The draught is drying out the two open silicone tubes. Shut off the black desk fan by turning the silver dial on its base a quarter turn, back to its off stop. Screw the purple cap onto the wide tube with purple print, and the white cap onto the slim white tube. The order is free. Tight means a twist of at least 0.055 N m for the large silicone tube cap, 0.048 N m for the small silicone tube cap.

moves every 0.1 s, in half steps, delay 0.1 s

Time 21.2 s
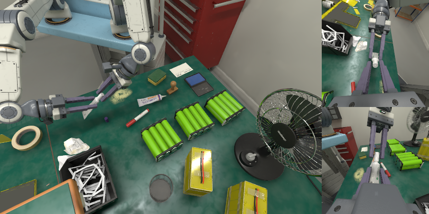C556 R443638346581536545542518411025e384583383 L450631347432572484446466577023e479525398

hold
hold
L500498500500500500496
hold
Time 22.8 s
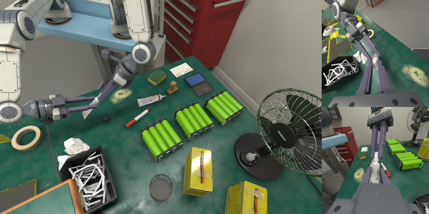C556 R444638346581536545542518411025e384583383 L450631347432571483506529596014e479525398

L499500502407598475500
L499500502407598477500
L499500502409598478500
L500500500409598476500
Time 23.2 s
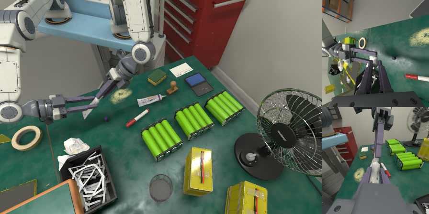C556 R444638346581536546542518411025e385583383 L449631347432571483558566548014e479525398

L500500500409598476500
L500500500407598475500
L499500502407598477500
L499500502407598475500
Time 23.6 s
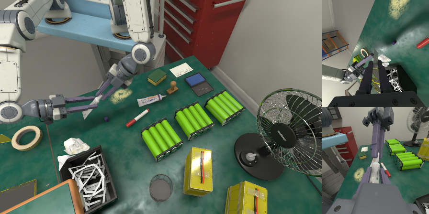C556 R444638346581536545542518411025e385583383 L449631347432571483573562470014e479525398

L499500502407598475500
L500500500407598475500
L500500500409598476500
L500500500409598476500
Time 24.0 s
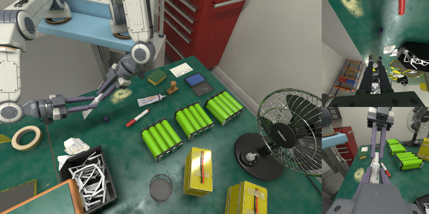C556 R444638346581537545542518411025e385583383 L449631347432571483541518411014e479525398

L500500500413592477500
L502500501438566486500
R499500502 L499500502467536493500
hold
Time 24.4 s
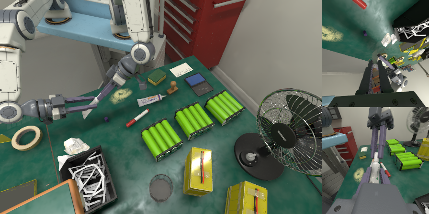C556 R443638346581536545541518411026e384583383 L449631347432572483494472404015e479525398

hold
hold
L500500500500500500516
hold
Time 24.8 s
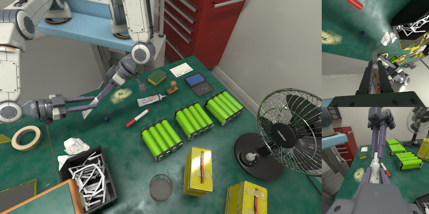C556 R443638346581536545542518411026e384583383 L449631347432572483491470405014e479525397

hold
hold
L504496501
L519478505
L540462513502500499500
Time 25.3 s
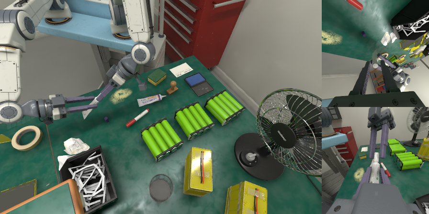C556 R443638346581537545542518411025e384583383 L449631347432572483491470405031e479525398

L553466535514498493500
R502500501499500502500 L557486557528498487500
R508506510492496508500 L552516576541496478500
R517512521483490516500 L548538585549494472500
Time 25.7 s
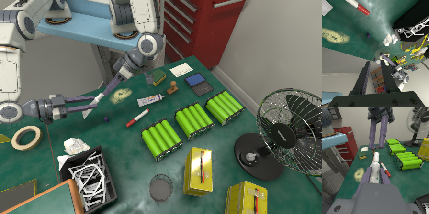C556 R443638346581537545542518411026e385583383 L457626352435575488491477403031e480522403

R527520538475482524500 L547550587550492466500
R532528552467476531500 L548554583548490461504
R528534565464472534500 L554552578544490458500
R520540574462468533500 L557548575539490454504
